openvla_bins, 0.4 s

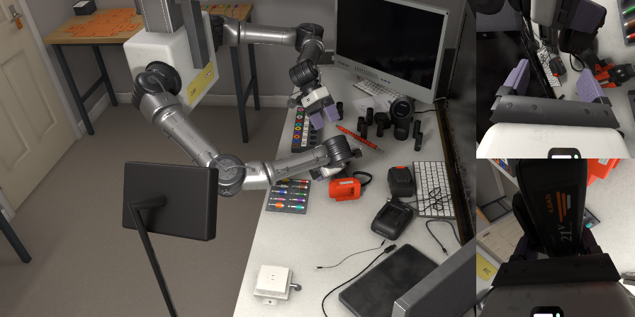R 261 29 1418, -15 30 94, 40 89 -22, 63. L 285 -120 1405, 42 91 -4, -31 19 93, 82. Base. Camera 1091, -12 -77 -62

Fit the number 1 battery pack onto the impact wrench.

135 143 120 84 161 140 136 139 121 122 129 72 128 186 128 128 128
